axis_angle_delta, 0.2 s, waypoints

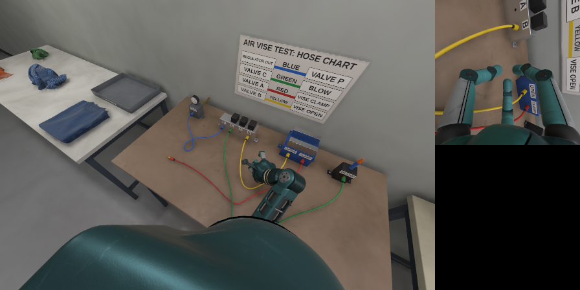R 526 60 87, 78 33 -54, 61 -62 49, 23, tips 0 -20 152, 17 10 153, -17 10 152. Base. Camera 94 37 711, 52 30 -80, 51 -86 0

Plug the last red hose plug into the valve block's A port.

position: -2.6 5.7 -0.3; rotation: -0.11 -0.10 0.99 9.1; gripper: 2.3; thumb: 0.0 0.0 0.0; index: 0.0 0.0 0.0; middle: 0.1 0.0 0.0
base: 0.0 0.0 0.0
